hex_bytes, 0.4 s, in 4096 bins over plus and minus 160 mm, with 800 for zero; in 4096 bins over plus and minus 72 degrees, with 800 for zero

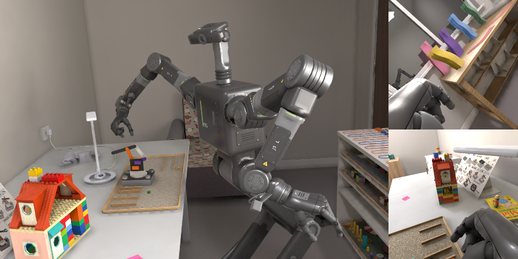R -363 453 1797, 48 73 -49, -65 -8 -75, 25, tips 15 19 124, 15 75 126, 6 44 75, -10 40 66, -21 39 59. L 305 526 885, 44 89 -9, -76 42 49, 35, tips 15 -12 124, 15 -81 125, 7 -44 74, -10 -41 66, -22 -39 60. Base. Camera 696, -2 24 97, 100 7 0

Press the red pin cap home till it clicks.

81B84B8408B56C56DBBBE800800800800800800800800800800800800800800800806800803800800800A1A800800800800800800800800800800800800800800800800800800
